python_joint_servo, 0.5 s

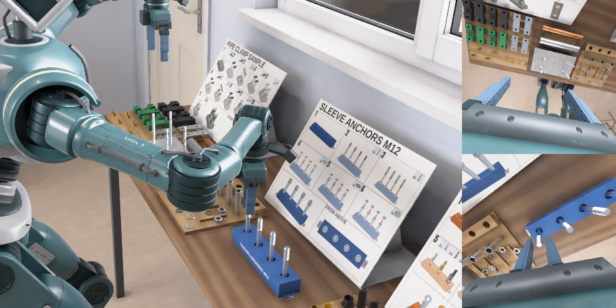R joints 75 55 -78 103 -98 92 -117, 453 -261 862, -2 0 -100, -27 -96 0, 24. L joints 116 55 -87 106 -69 108 -125, 402 253 1089, 0 0 -100, 0 -100 0, 110. Torso joints 336. Base. Camera -84 -1330 1547, 38 82 -42, 92 -40 4
right.servo_j([1.307, 0.952, -1.359, 1.805, -1.709, 1.611, -2.036])
right.gripper.move(0.024)
left.servo_j([2.016, 0.967, -1.519, 1.854, -1.197, 1.891, -2.185])
left.gripper.move(0.110)
torso.move(0.336)
base.move(0.000, 0.000, 0.000)

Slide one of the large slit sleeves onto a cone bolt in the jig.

right.servo_j([1.359, 0.801, -1.345, 1.756, -1.691, 1.677, -1.937])
